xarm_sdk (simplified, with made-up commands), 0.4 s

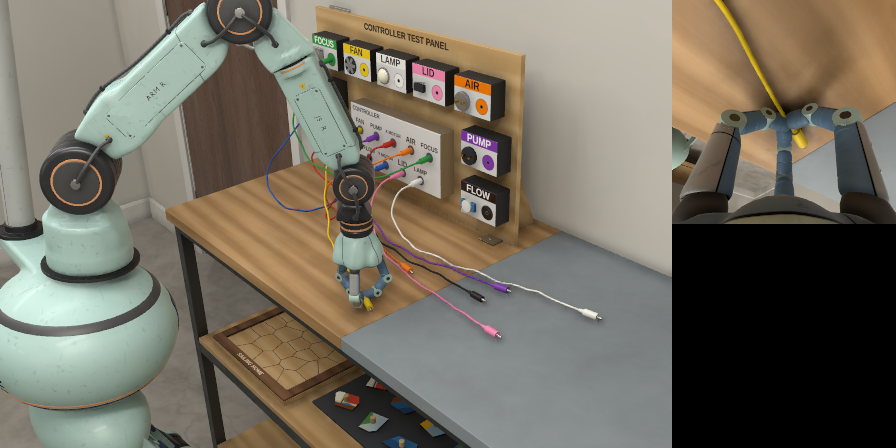R 364 -236 -1, 0 0 -100, 18 -98 0, 0, tips 0 0 130, 8 6 130, -8 5 130. Base. Camera -433 -1264 828, 53 72 -45, 79 -62 -7
arm.set_servo_cartesian([363.7, -236.3, -1.5, -179.8, 0.0, 10.1])
arm.set_gripper_position(0)
arm.move_thumb(0.0, 0.3, 130.0)
arm.move_index(8.0, 5.6, 129.6)
arm.move_middle(-8.5, 5.4, 129.9)
base.move(0.0, 0.0, 0.0)

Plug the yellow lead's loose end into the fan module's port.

arm.set_servo_cartesian([363.7, -236.4, 6.6, -179.8, 0.0, 10.1])
arm.move_thumb(0.0, 11.3, 122.0)
arm.move_index(-5.8, -3.5, 117.9)
arm.move_middle(6.5, -3.6, 118.7)
base.move(0.1, 0.0, 0.0)
